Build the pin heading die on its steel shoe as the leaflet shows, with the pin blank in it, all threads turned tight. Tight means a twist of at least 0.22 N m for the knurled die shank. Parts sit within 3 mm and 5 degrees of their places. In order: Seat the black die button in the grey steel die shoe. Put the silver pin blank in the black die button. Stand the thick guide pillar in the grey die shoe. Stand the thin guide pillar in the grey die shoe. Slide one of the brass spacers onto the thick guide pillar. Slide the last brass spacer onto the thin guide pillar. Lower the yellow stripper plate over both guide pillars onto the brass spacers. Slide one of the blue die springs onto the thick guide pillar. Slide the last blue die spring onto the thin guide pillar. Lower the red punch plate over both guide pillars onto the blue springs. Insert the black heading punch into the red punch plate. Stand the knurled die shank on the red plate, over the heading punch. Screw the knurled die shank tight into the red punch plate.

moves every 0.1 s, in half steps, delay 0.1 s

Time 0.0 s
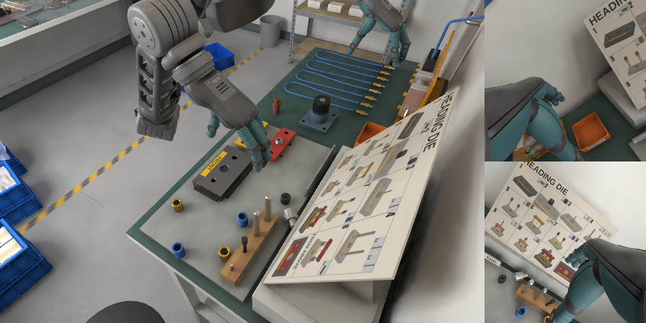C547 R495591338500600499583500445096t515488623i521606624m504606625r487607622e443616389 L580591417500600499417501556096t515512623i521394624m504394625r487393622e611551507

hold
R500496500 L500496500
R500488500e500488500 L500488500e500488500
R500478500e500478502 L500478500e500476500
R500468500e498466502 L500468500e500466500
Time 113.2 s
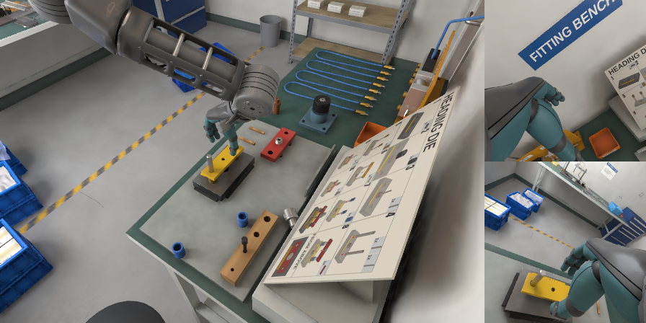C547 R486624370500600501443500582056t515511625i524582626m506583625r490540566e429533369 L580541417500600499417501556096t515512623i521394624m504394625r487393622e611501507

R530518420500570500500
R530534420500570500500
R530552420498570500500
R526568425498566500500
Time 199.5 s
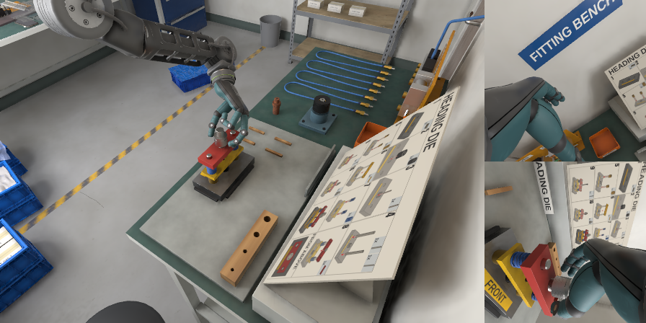C547 R484628383456564437583502445052t515513624i524580625m507580625r490541566e427545377 L580541417500600499417501556096t515512623i521394624m504394625r487393622e611502507

R496498501513472493500
R491496496522452489500
R493494495530436487500
R491494496537426492500
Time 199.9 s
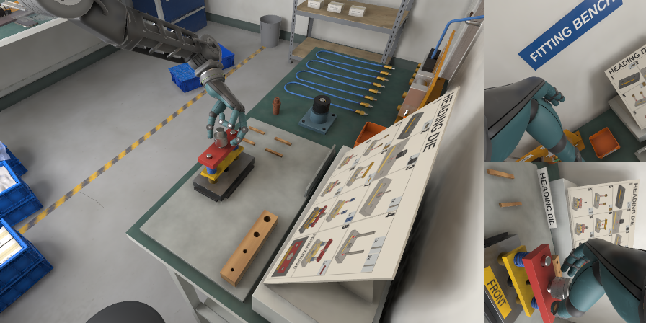C547 R484627383482575437597502474052t515513624i524580625m507580625r490541566e423527370 L580541417500600499417501556096t515512623i521394624m504394625r487393622e611502507

R491494496542420495500
R491496496539426500500
R492496493532438505500
R497498497528446508500
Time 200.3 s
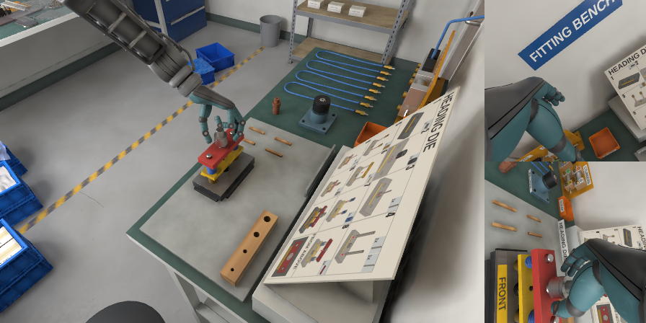C547 R483627383511590457596501527052t515513624i524580625m507580625r490541566e423503367 L580541417500600499417501556096t515512623i521394624m504394625r487393622e611502507

R499498494524454507500
R499498494516466509500
R499498496512474508500
R500498498512476508500
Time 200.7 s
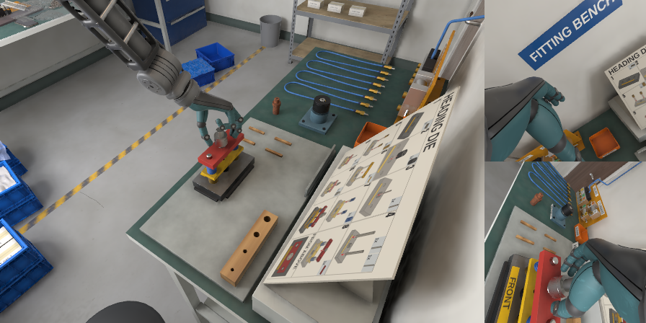C547 R483626383515595473585501552052t515513624i524580625m507580625r490541566e424497366 L580541417500600499417501556096t515512623i521394624m504394625r487393622e611502507

R499500496512476508500e524488487
R499500496511474506500
R500498498512474508500e554482474
R500498498510474510500
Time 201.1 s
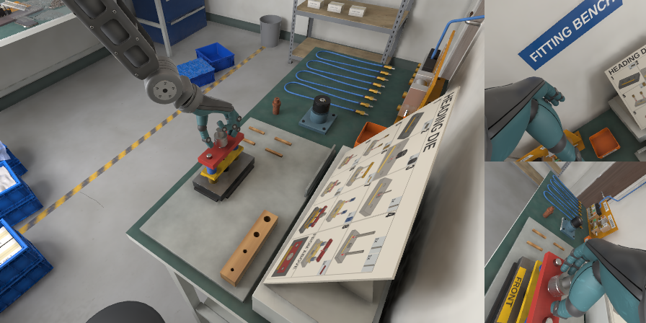C547 R483626382513598483574501567052t515513624i524580625m507580625r490541566e431494363 L580541417500600499417501556096t515512623i521394624m504394625r487393622e611502507

R502498498510474510500e581482470
R502498500510472510500
R502498500510472510500
R502498500508472510500
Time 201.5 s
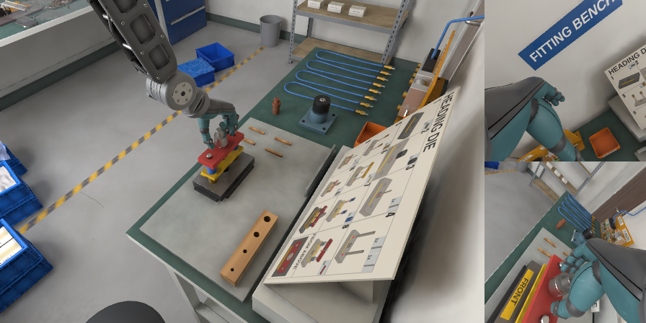C547 R483626382508599493559501581052t515513624i524580625m507580625r490541566e451491357 L580541417500600499417501556096t515512623i521394624m504394625r487393622e611502507

R503498497509470512500
R504500499509468514500e651494500
R504500499506476511500
hold
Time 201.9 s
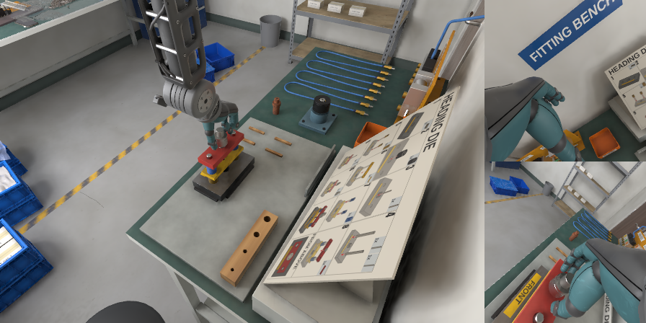C547 R483626382500600500540500592052t515513624i524580625m507580625r490541566e477489356 L580541417500600499417501556096t515512623i521394624m504394625r487393622e611502507

hold
hold
R498498502t500505500i500495500m500496500
R495496503m500495500
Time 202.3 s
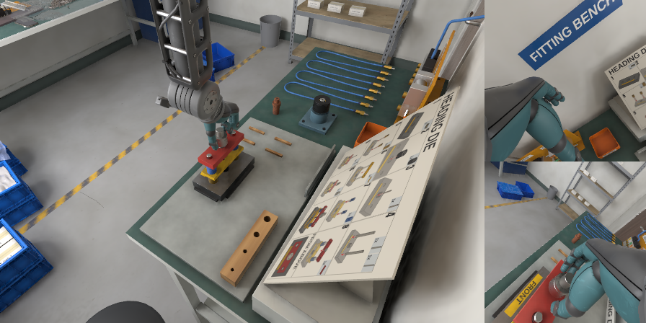C547 R483626382500600500540500592050t515514624i524579625m507580625r490541566e478489356 L580541417500600499417501556096t515512623i521394624m504394625r487393622e611502507

Rt500505500i500495500
Rt500504500i500495500m500496500
Rt500504500i500495500m500496500
Rt500504500i500495500m500496500
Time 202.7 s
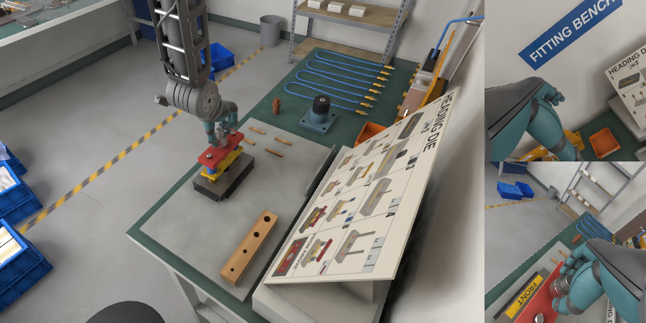C547 R482626383500600500540500592038t515520624i524572625m507574625r490541566e477489356 L580541417500600499417501556096t515512623i521394624m504394625r487393622e611502507

Rt500504500i500495500m500496500
Rt500504500i500495500m500496500
Rt500504500i500495500m500496500
Rt500504500i499500500m500496500
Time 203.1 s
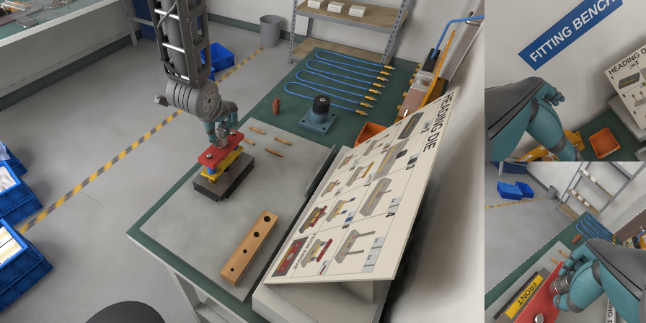C547 R482626383500600500540500592029t515524625i524568626m507569625r490541566e477489356 L580541417500600499417501556096t515512623i521394624m504394625r487393622e611502507

Rt500501500i499498500m499500500
R500500498500508500500t501514497i499492498m499494498r500500499
R500500500500546500500t502526491i498485495m499488495r500500497e448500495
R500500498498584500500t503531488i498483494m500485494
R496500499500596500500t504531488i498482494m500484494r500500497
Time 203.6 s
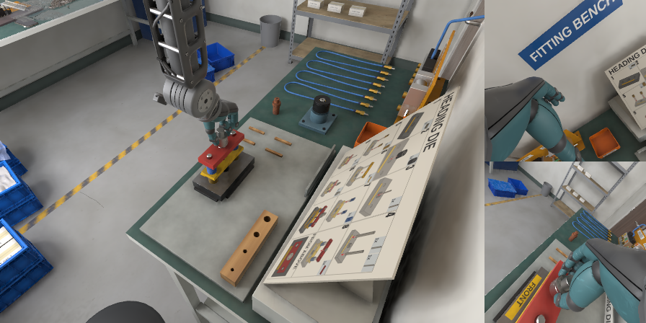C547 R482626383500600499559501580026t515526624i524567625m506568625r490541564e466489355 L580541417500600499417501556096t515512623i521394624m504394625r487393622e611502507

R498500498500588498500t504531488r500500497
R500500500500580498500t504533487i497481494m499483493
R501500504500572500500t505534486m499482493r500500497
R503500503500566500500
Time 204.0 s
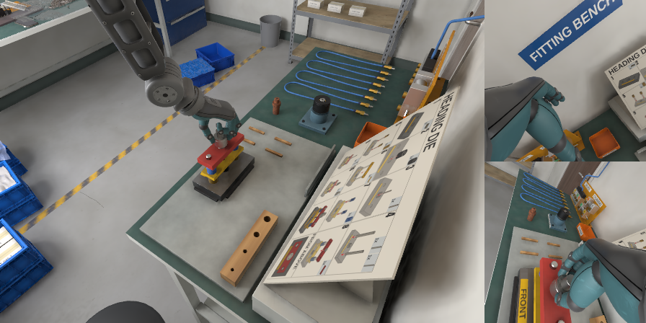C547 R482626382500600500596500529025t514527624i525566625m506568625r490541561e437492360 L580541417500600499417501556096t515512623i521394624m504394625r487393622e611502507

R502500502500566500500r500501497e474516510
R500500500500576500500
R500500498498586500500
R500500498498596500500t507535486r500501498
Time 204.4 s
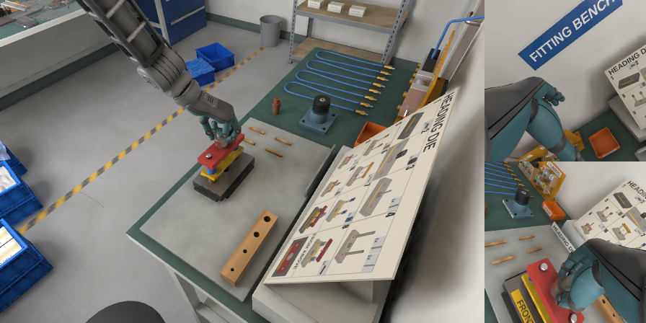C547 R483625383500600501597500477025t513527624i524565625m507568625r490542557e432496362 L580541417500600499417501556096t515512623i521394624m504394625r487393622e611502507

R498500498498604500500
R498500498498610500500
R496500499498612502500
R496500499498612502500
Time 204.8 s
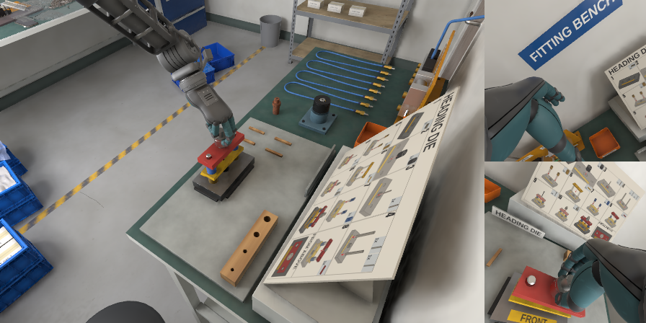C547 R483625383500600501554500416025t514527624i525566625m507568625r490542556e424510366 L580541417500600499417501556096t515512623i521394624m504394625r487393622e611502507

R496500499498612500500
R496500501498612500500e474610549
R496500501498612500500t507535485r499501500
R496500501500614500500
